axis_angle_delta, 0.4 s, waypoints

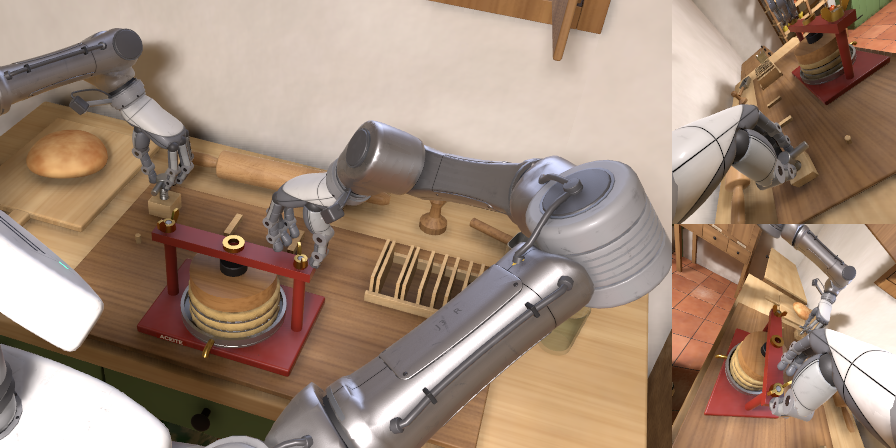R 567 -95 187, 0 1 -100, 34 94 1, 43, tips 14 21 134, 25 81 135, 6 81 135, -11 81 131. L 765 236 83, 0 0 -100, -3 100 0, 15, tips 16 -33 134, 26 -63 136, 6 -66 136, -12 -60 131. Base. Camera -257 -379 929, 75 21 -62, 33 -94 7

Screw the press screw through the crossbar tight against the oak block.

right position: 0.3 -1.1 3.5; rotation: -0.01 0.00 1.00 5.7; gripper: 4.3; index: 0.0 0.0 0.0; middle: 0.0 -0.1 0.0; ring: 0.0 0.0 0.0
left position: -0.9 -1.1 4.5; rotation: 0.07 -0.14 0.99 2.3; gripper: 0.0; thumb: 0.2 -2.7 -1.0; index: -0.3 1.6 -0.6; middle: 0.0 0.9 -0.3; ring: 0.0 0.2 -0.1
base: 0.0 0.0 0.0
